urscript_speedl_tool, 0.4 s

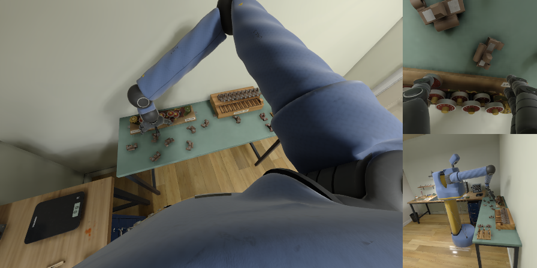R -283 682 495, -21 89 39, -92 -5 -39, 152, tips 0 -91 177, 15 90 178, -15 89 178. Base. Head -16 57. Camera 1526, 0 84 54, 100 0 0

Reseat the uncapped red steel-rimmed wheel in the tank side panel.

speedl(in_tool([0.000, -0.004, 0.008, 0.00, 0.00, 0.00]), a=5)
rq_move(0)
set_thumb([0.000, 0.000, 0.000])
set_index([0.000, 0.000, 0.000])
set_middle([0.000, 0.000, 0.000])
set_base([0.000, 0.000, 0.000])
set_head([0.00, 0.00])
